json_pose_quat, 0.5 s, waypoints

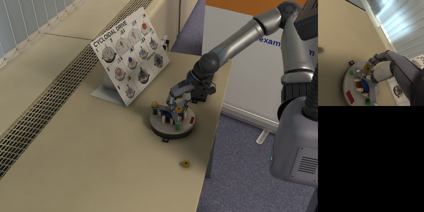R 446 -190 133, 0 0 -100, 94 33 0, 20, tips 13 22 104, 20 55 105, 5 55 105, -8 36 47. Base. Camera 233 772 903, 23 -76 -61, -96 -29 0
{"arm": {"position": [0.446, -0.190, 0.133], "rotation": [0.000, -0.577, -0.817, 0.000], "gripper": 0.020, "thumb": [0.013, 0.022, 0.104], "index": [0.020, 0.055, 0.105], "middle": [0.005, 0.055, 0.105], "ring": [-0.008, 0.036, 0.047]}, "base": [0.000, 0.000, 0.000]}

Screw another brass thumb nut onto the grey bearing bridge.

{"arm": {"position": [0.447, -0.187, 0.118], "gripper": 0.005, "thumb": [0.014, 0.032, 0.102], "index": [0.019, 0.050, 0.103], "middle": [0.005, 0.051, 0.103]}}
